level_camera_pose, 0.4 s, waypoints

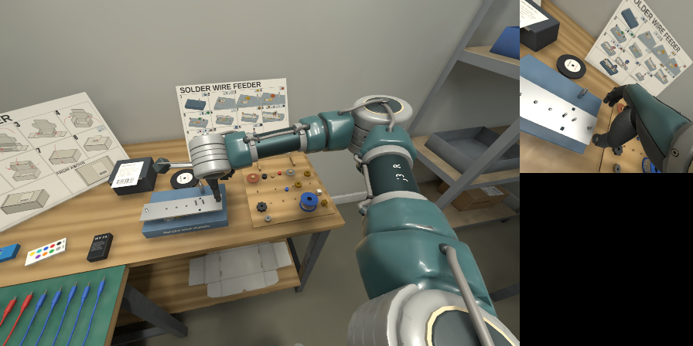R -122 440 395, 0 100 0, -13 0 99, 67, tips 15 6 124, 23 87 125, 7 88 126, -10 40 66, -21 39 59. Base. Head -31 44. Camera 553, 0 70 72, 100 0 0
R470610349500600500487500599067t500500500i500500500m500500500r500500500l500500500 B500500500 E500500

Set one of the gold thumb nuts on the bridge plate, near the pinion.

R504618362500600501494499600067r500500499l501500500
